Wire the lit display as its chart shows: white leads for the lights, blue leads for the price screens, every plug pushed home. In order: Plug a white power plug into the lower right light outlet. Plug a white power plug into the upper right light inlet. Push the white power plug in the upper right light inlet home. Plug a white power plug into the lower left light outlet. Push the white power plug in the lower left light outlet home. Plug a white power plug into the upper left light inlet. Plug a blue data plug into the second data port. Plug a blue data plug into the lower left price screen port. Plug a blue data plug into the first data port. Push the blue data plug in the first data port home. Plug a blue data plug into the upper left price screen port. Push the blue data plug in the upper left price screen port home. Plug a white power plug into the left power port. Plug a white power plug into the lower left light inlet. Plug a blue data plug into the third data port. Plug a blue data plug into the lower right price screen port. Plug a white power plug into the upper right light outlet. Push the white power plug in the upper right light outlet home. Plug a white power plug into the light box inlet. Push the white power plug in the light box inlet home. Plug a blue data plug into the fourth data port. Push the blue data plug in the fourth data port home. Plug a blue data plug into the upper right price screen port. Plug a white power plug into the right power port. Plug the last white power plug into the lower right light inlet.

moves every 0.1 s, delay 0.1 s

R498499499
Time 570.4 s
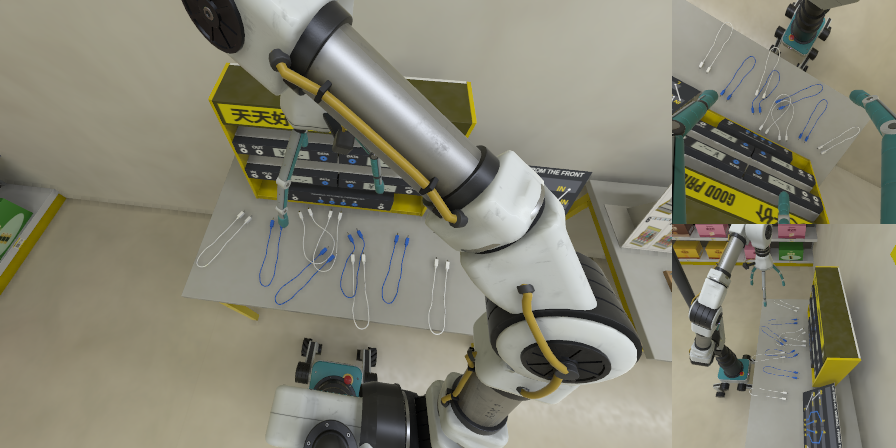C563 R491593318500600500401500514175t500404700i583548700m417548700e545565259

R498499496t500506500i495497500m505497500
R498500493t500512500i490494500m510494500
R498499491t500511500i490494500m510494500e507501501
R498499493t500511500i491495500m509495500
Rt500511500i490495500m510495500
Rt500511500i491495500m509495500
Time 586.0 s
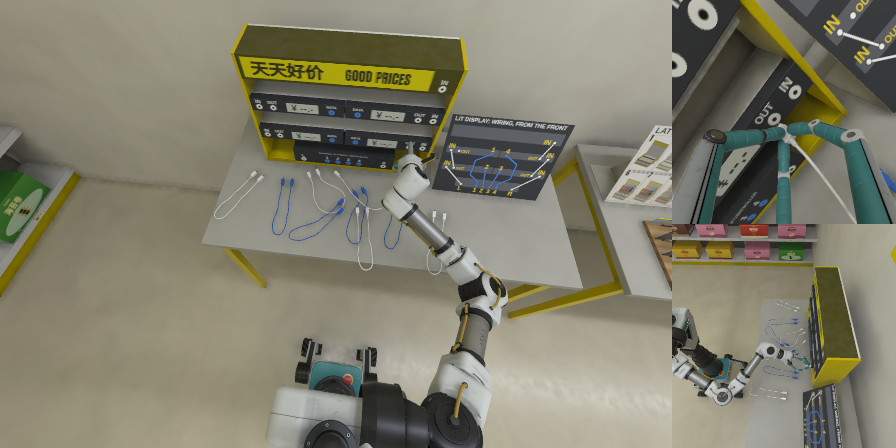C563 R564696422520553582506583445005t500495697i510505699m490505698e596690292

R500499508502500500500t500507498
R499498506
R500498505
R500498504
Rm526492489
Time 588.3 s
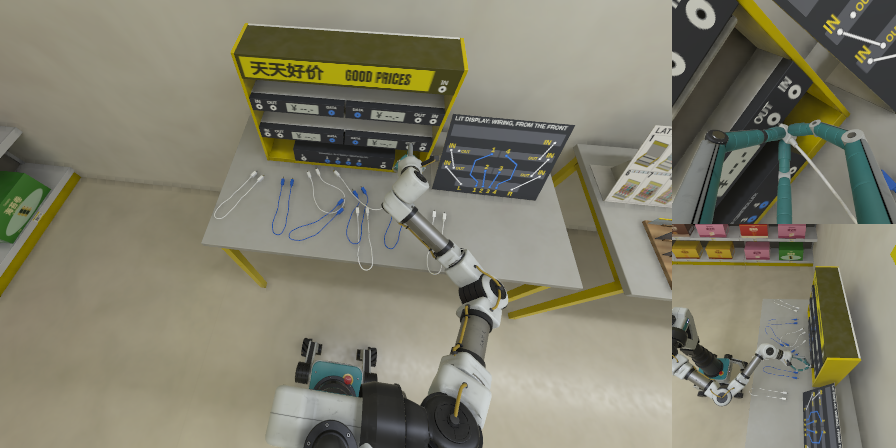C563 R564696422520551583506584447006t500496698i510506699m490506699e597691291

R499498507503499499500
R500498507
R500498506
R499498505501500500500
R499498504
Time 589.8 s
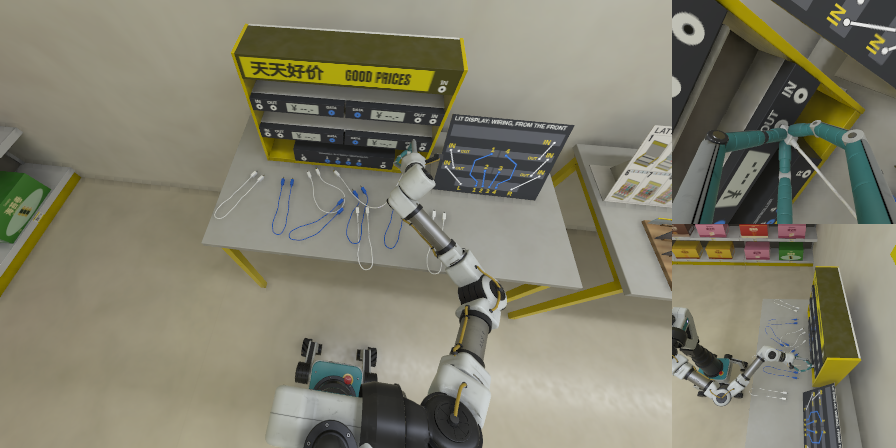C563 R565695427512550586492587451004t500498696i510507698m491507698e597692290

R504500506503500518500t500509497
R504500505503500517500i462485480
R503500504502500514500m538486480
R501500502502500510500
Rt500509497i461486480
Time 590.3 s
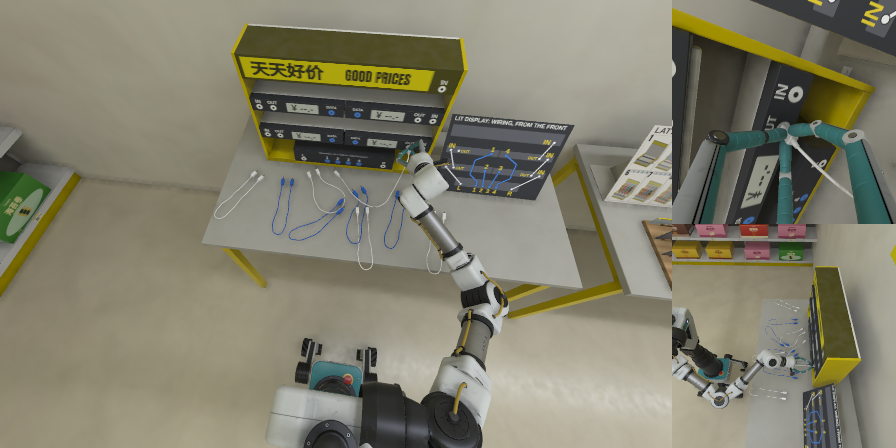C563 R565695428500548588471584454004t500498697i510507698m491508698e599695287

hold
Ri461487480
Rt500509497m538485480
Rt500508497
hold
R499499502t500504499i479493492m520492492
R499499501t500501500i500500501m500500501
R499500500t500499500i501500500m499500500
R498500498t500498500i501500500m499500500
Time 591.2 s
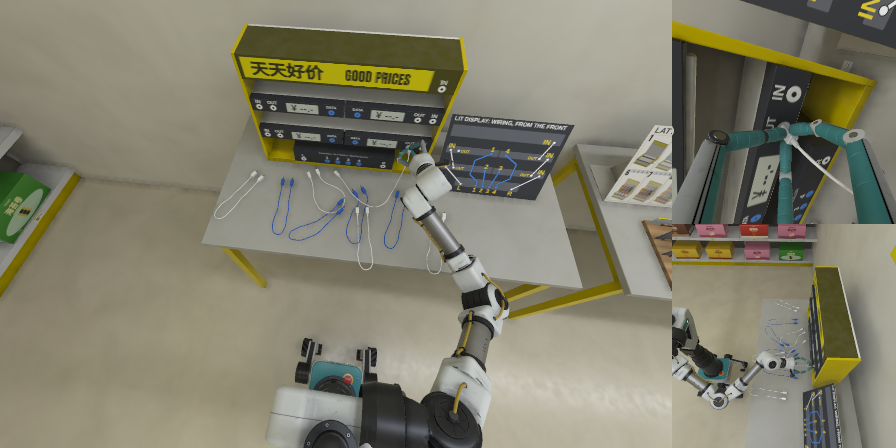C563 R565695428498547588469583455008t500497698i512507699m489508699e599695286

R498500493t500497500i501501499m499501499
R497498486t500497500m499502500
R496497474t500486501i507506500m492504500
R494496461499500499500t500480501i512507501m487506501e515509480
R493497450498500497500t500484501
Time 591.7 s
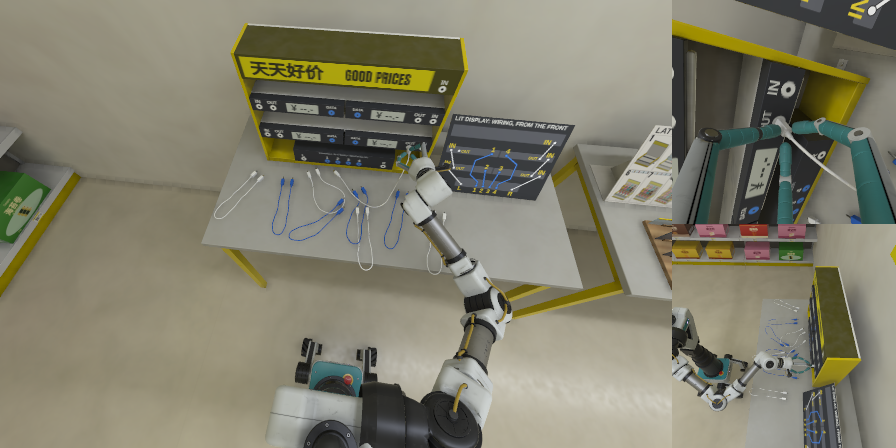C563 R564695420499547588469583455031t500480699i520512699m481513699e602697281

R491497442495499493500i505502501m495501501
R490497438492499489500i499500500m500499500
R489497437489498486500i499499500
R489498441488498486500
R491498449489498487500
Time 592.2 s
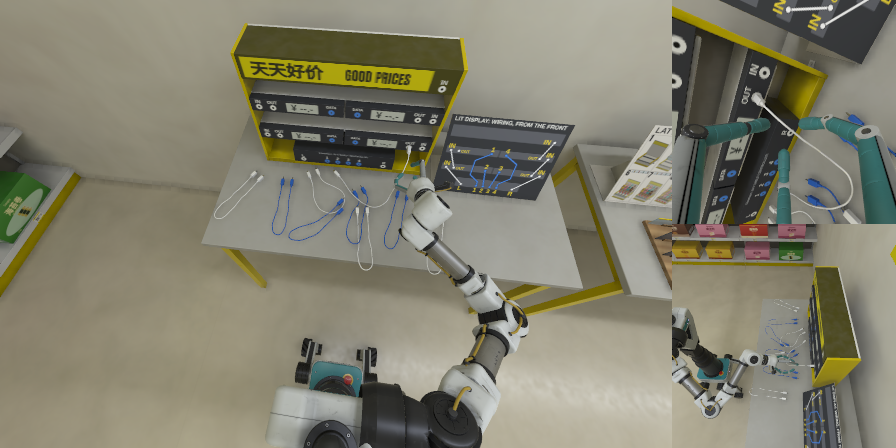C563 R561694395505556583482582446041t500473699i524514699m476514699e610696274

R492499459491499489500
R494499469493499491500
R496499480495499494500
hold
hold
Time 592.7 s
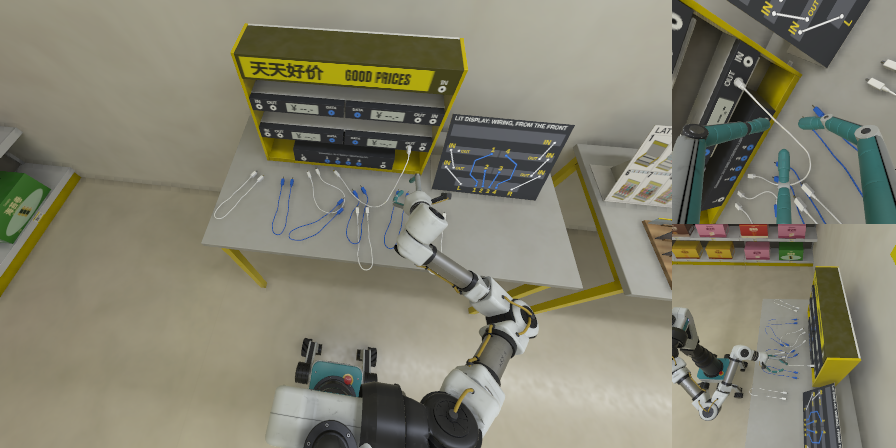C563 R559695382510562577492578438041t500473699i524513699m476514699e613692274

R498498498
hold
hold
hold
B507494500
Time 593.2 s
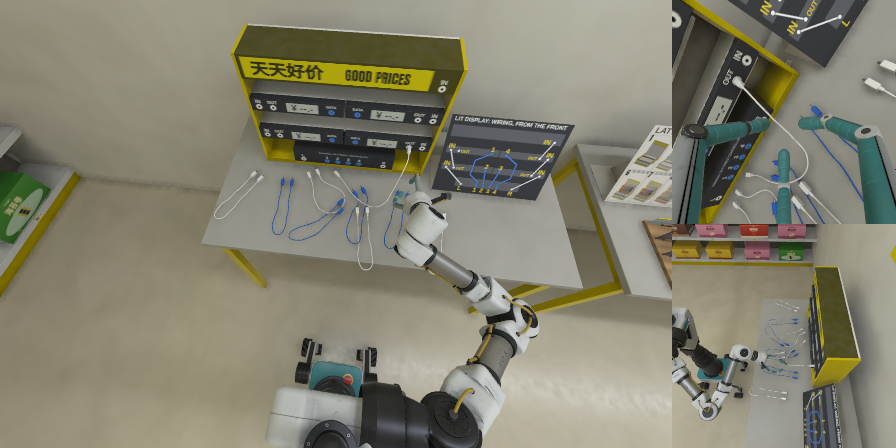C563 R559695382510563577492578438041t500473699i524513699m476514699e613692274

B519483500
R502501501 B529473500
B534468500
B533470500
B526477500
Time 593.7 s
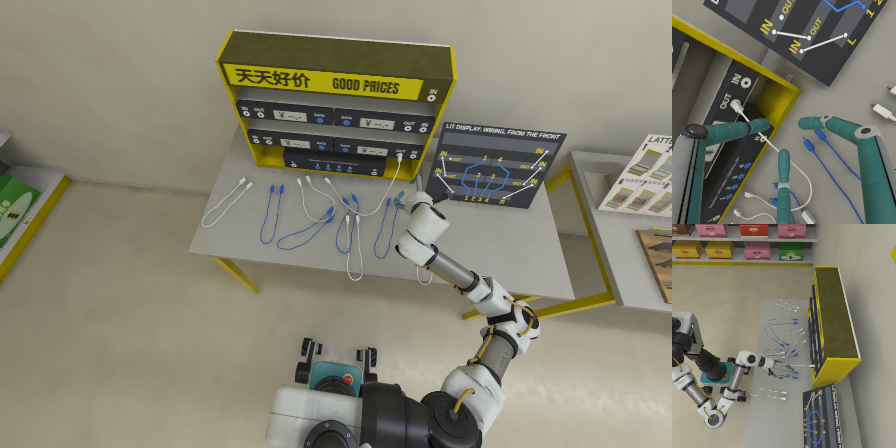C563 R560695382510563577492578437041t500473699i524513699m476514699e613692273

B514489500
hold
hold
hold
hold
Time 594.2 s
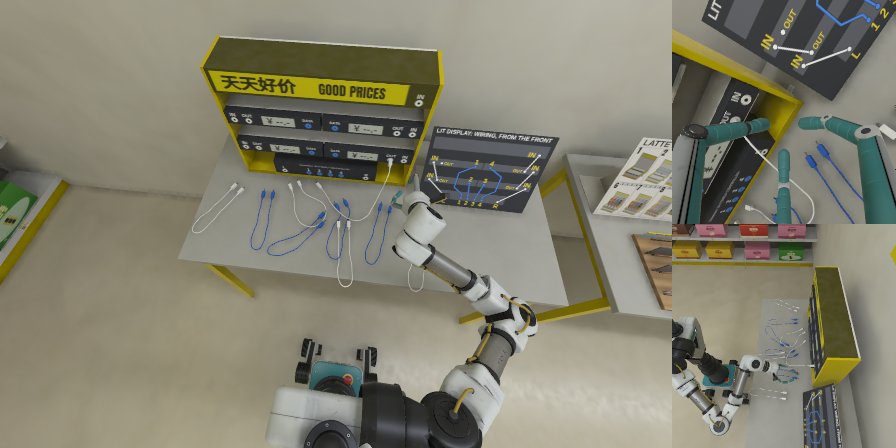C563 R558695382510563577492578438041t500473699i524513699m476514699e611692275

hold
hold
hold
hold
hold
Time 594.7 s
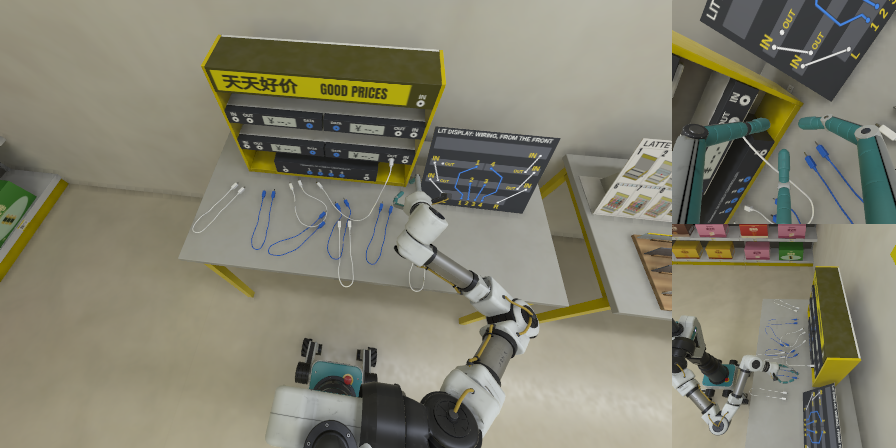C563 R559695382510563577492578438041t500473699i524513699m476514699e613692274

R488502502500497500500
R477505505500494500500
R461510508500490500500
R451513511500488500500
R445515512500486500500
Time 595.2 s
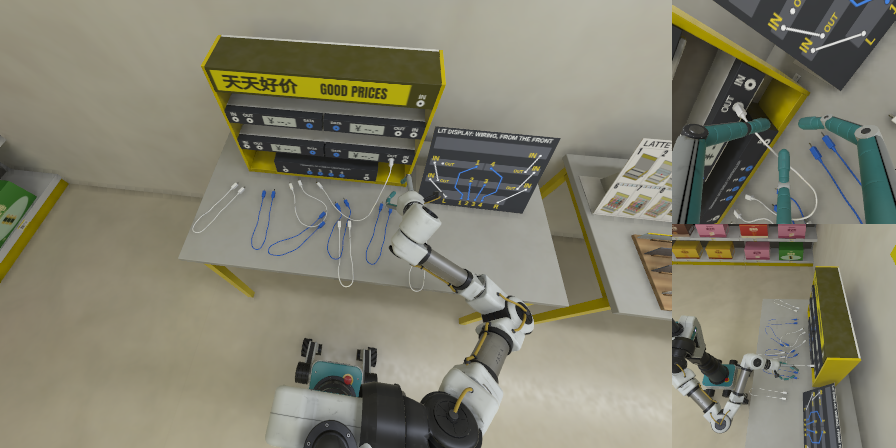C563 R548698385503563577498578437041t500473699i524513699m476514699e609694278

R442516513500485500500
R441516513501485500500
R441516513500485500500
R442516513500485500500e475510515
R442516513500485500500
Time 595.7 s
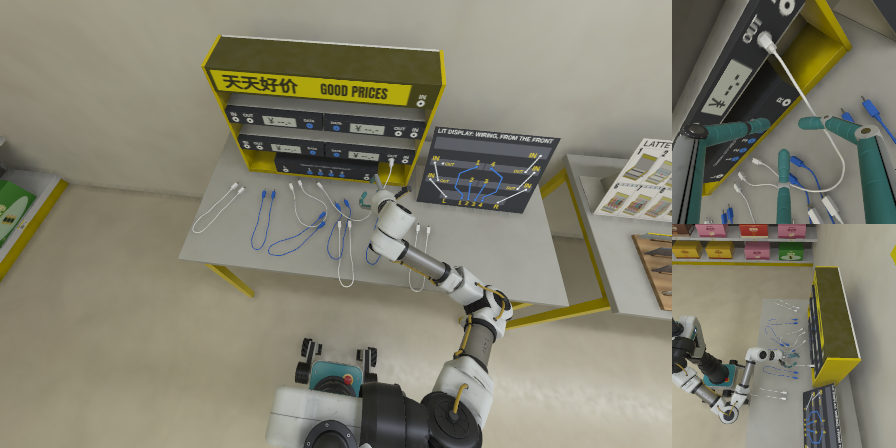C563 R523705391487563576512577438041t500473699i524513699m476514699e599697285

R442517513500485501500
R442516514501485501500
R443516514501485501500
R443516514501485500500
R443516515500485500500
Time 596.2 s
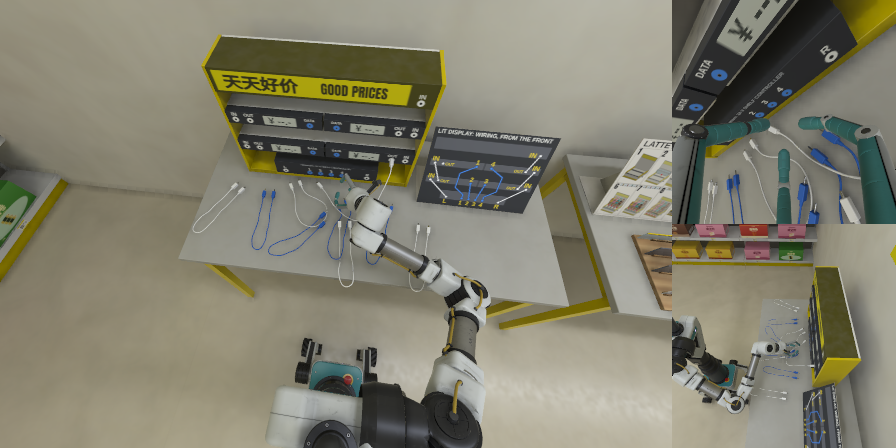C563 R498713397470563572525578442041t500473699i524513699m476514699e587699292

R445518517500485500500e469501516
R454524525500485500500
R466529533501486500500
R482529536501489501500
R494526533501492501500
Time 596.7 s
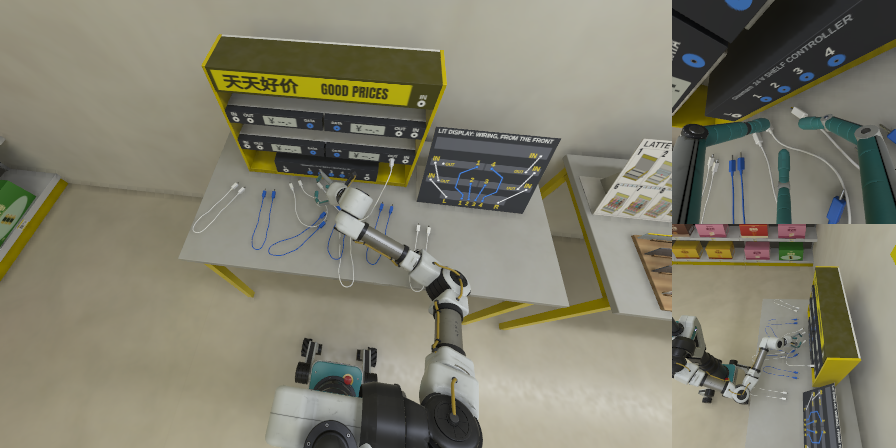C563 R480724407456563564536577448041t500473699i524513699m476514699e575698299

R501519525
R502513518501497500500
R501507510
hold
R500500501500500500500
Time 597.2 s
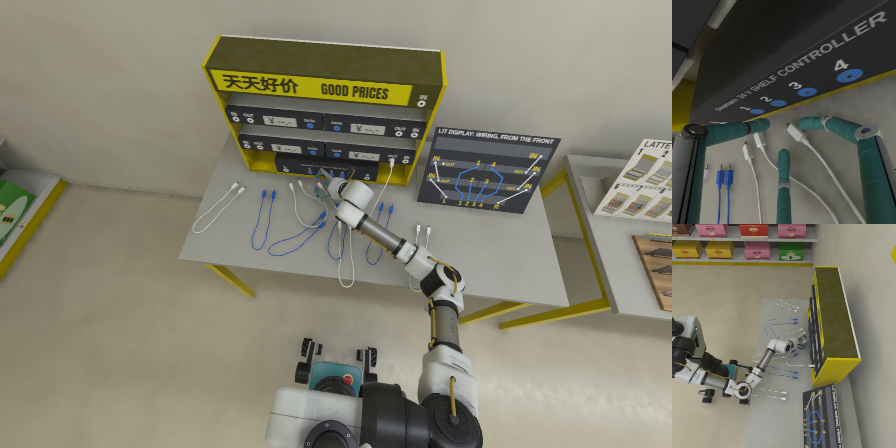C563 R480730415453563562538578450041t500473699i524513699m477514699e573697300

hold
hold
hold
R499505499t500504500i496498500m504498500
R499510499
R499513499t500504500i496498500m504498500
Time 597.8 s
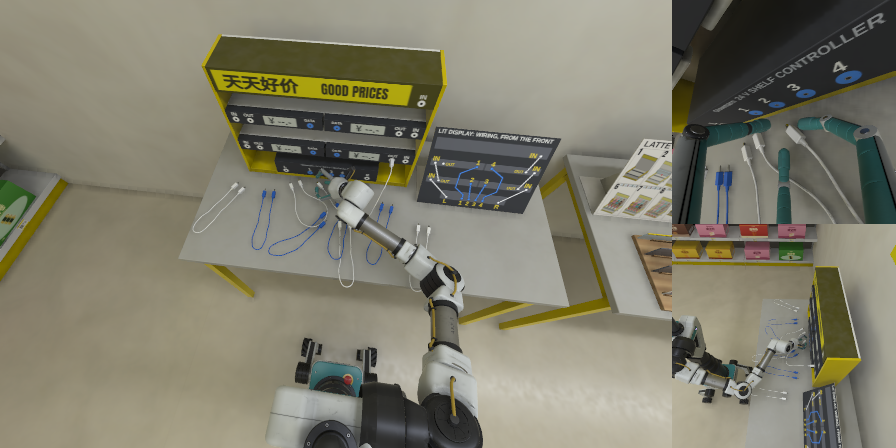C563 R480731415453563562538578450034t500477699i521512699m480512699e572697300

R499511499t500504500i496498500m504497500
R499508499i496498500m504497500
R499506499t500504500i496498500m504498500
Rt500504500i496498500m504498500
R499502499i496498500m504498500
